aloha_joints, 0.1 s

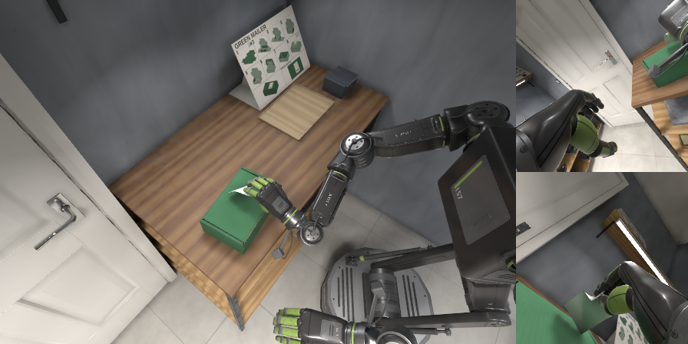R joints 66 0 -95 65 -31 -104 94, 643 -54 1025, 72 -57 -39, 40 -11 91, 0, tips 13 45 121, 22 49 125, 4 51 125, -12 51 120, -28 49 109. L joints 27 76 -38 131 23 -51 61, 478 286 1015, 41 -3 -91, -91 10 -41, 70, tips 15 -5 124, 21 -89 126, 4 -89 125, -12 -90 121, -27 -89 109. Torso joints 466. Base. Camera 553 398 1770, 8 -57 -82, -99 -14 0
[0.479, 1.323, -0.663, 2.293, 0.406, -0.892, 1.072, 0.72, 0.015, -0.005, 0.124, 0.021, -0.089, 0.126, 0.004, -0.089, 0.125, -0.012, -0.090, 0.121, -0.027, -0.089, 0.109, 1.146, 0.002, -1.664, 1.127, -0.540, -1.813, 1.632, 0.00, 0.013, 0.045, 0.121, 0.022, 0.049, 0.125, 0.004, 0.051, 0.125, -0.012, 0.051, 0.120, -0.028, 0.049, 0.109, 0.466, 0.000, 0.000, 0.000]

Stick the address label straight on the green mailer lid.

[0.480, 1.322, -0.663, 2.292, 0.406, -0.893, 1.071, 0.72, 0.015, -0.005, 0.124, 0.021, -0.089, 0.126, 0.004, -0.089, 0.125, -0.012, -0.090, 0.121, -0.027, -0.089, 0.109, 1.125, -0.007, -1.668, 1.099, -0.550, -1.805, 1.653, 0.00, 0.020, 0.067, 0.110, 0.019, 0.032, 0.117, 0.004, 0.041, 0.120, -0.012, 0.051, 0.120, -0.028, 0.049, 0.109, 0.466, 0.000, 0.000, 0.000]
